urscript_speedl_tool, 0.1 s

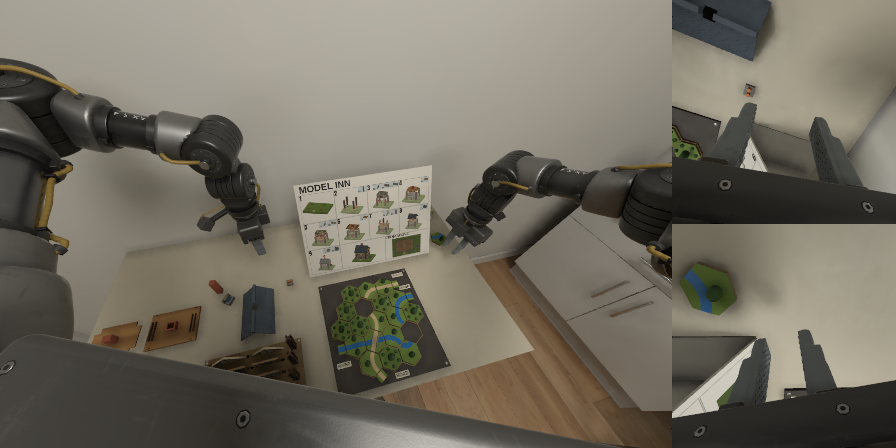R 369 595 405, -13 99 -7, 46 0 -89, 27. L -207 495 351, 0 100 0, -36 0 93, 51. Base. Head 9 50. Camera 672, 0 77 64, 100 0 0

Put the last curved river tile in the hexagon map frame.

speedl(in_tool([0.082, -0.126, -0.014, 0.06, -0.10, 0.43]), a=5) # right
rq_move(191) # right
speedl(in_tool([0.000, 0.000, 0.000, 0.00, 0.00, 0.00]), a=5) # left
rq_move(138) # left
set_base([0.000, 0.000, 0.00])
set_head([0.00, 0.00])
